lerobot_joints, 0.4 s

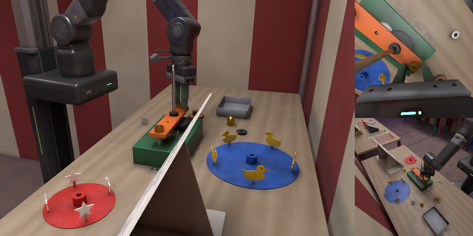R joints 2 50 86 -6 43 -52, 577 -96 115, 1 -7 -100, -82 58 -5, 38. Torso joints 498. Base. Camera 959 -911 426, -40 83 -38, 90 43 -1
{"j1.pos": 1.7, "j2.pos": 50.4, "j3.pos": 86.2, "j4.pos": -5.8, "j5.pos": 42.7, "j6.pos": -52.2, "grip.pos": 35, "t1.pos": 497.5, "forward.pos": 0.0, "left.pos": 0.0, "turn_left.pos": 0.0}

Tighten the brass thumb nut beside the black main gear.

{"j1.pos": 1.8, "j2.pos": 50.4, "j3.pos": 86.1, "j4.pos": -5.9, "j5.pos": 43.0, "j6.pos": -75.5, "grip.pos": 35, "t1.pos": 497.5, "forward.pos": 0.0, "left.pos": 0.1, "turn_left.pos": 0.0}
